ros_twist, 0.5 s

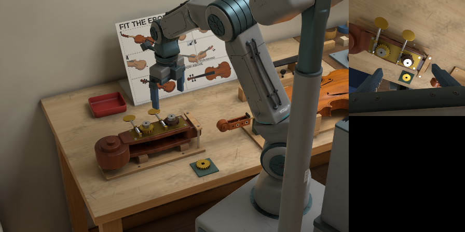R 511 -4 204, 1 -1 -100, 16 -99 1, 110. Base. Camera -615 970 1173, 61 -54 -57, -68 -74 -3

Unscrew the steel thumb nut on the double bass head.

twist: {linear: {x: 0.004, y: 0.010, z: -0.008}, angular: {x: 0.00, y: 0.00, z: -0.11}}
gripper: {position: 0.110}
cmd_vel: {linear: {x: 0.000, y: 0.000}, angular: {z: 0.000}}
